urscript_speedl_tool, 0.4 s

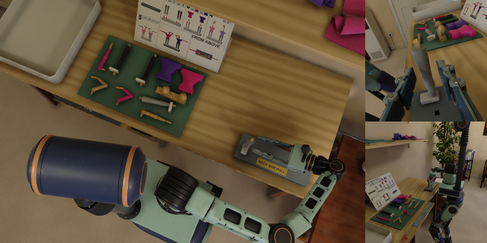R 305 1349 279, -88 27 39, 40 -1 91, 40. Base. Camera 1481, 0 96 27, 100 0 0

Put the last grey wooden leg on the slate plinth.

speedl(in_tool([0.053, 0.162, -0.014, -0.03, -0.78, 0.02]), a=5)
rq_move(182)
set_base([0.000, 0.000, 0.000])
